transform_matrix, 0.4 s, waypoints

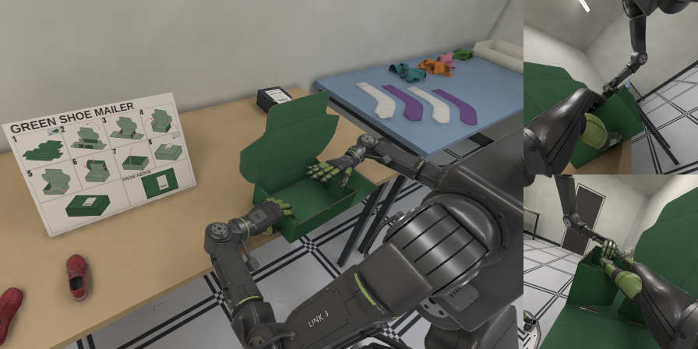R 419 -107 807, -25 55 -79, 11 83 54, 48, tips 68 88 87, 34 145 94, 6 157 98, -23 148 93, -50 126 78. L 382 126 824, 3 -72 -69, -2 69 -72, 31, tips 15 -23 124, 21 -71 126, 4 -68 125, -13 -68 122, -27 -76 108. Base. Camera -10 579 1516, 57 -49 -66, -57 -81 12
right matrix: -0.960 0.115 -0.254 0.419 -0.046 0.833 0.552 -0.107 0.275 0.542 -0.794 0.807; gripper: 0.048; thumb: 0.068 0.088 0.087; index: 0.034 0.145 0.094; middle: 0.006 0.157 0.098; ring: -0.023 0.148 0.093; little: -0.050 0.126 0.078
left matrix: -0.999 -0.017 0.030 0.382 -0.033 0.692 -0.721 0.126 -0.009 -0.721 -0.693 0.824; gripper: 0.031; thumb: 0.015 -0.023 0.124; index: 0.021 -0.071 0.126; middle: 0.004 -0.068 0.125; ring: -0.013 -0.068 0.122; little: -0.027 -0.076 0.108
base: 0.000 0.000 0.000

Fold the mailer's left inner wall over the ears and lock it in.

right matrix: -0.956 0.123 -0.268 0.419 -0.044 0.839 0.542 -0.107 0.291 0.530 -0.796 0.806; thumb: 0.068 0.088 0.088; index: 0.035 0.146 0.093; little: -0.051 0.128 0.073
left matrix: -0.999 -0.032 0.023 0.379 -0.039 0.691 -0.722 0.125 0.007 -0.722 -0.692 0.812; gripper: 0.015; thumb: 0.016 -0.040 0.120; index: 0.021 -0.061 0.124; middle: 0.004 -0.065 0.124; ring: -0.013 -0.063 0.122; little: -0.027 -0.075 0.109
base: 0.001 0.000 0.000
